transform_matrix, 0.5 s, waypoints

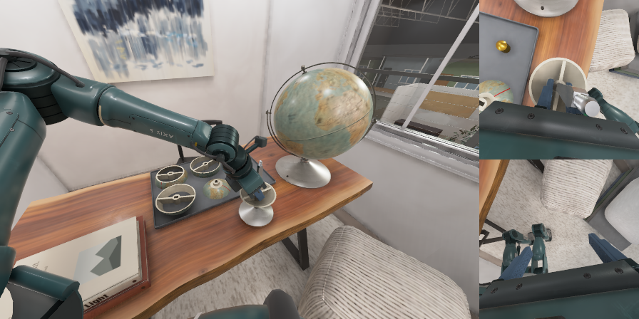R 278 -370 1011, 0 0 -100, 0 -100 0, 110. L 443 37 856, 28 -35 -89, -77 -64 1, 23. Base. Head 12 35. Camera 115 19 1201, 80 17 -57, 21 -98 0
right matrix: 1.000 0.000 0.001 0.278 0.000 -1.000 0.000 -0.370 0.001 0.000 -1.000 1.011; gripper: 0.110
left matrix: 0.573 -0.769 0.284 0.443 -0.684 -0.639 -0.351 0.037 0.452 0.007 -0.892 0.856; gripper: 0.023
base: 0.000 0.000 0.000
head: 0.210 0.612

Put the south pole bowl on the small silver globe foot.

right matrix: 1.000 0.000 0.000 0.278 0.000 -1.000 0.000 -0.371 0.000 0.000 -1.000 1.011
left matrix: 0.572 -0.769 0.286 0.445 -0.683 -0.639 -0.353 0.035 0.454 0.006 -0.891 0.846; gripper: 0.034
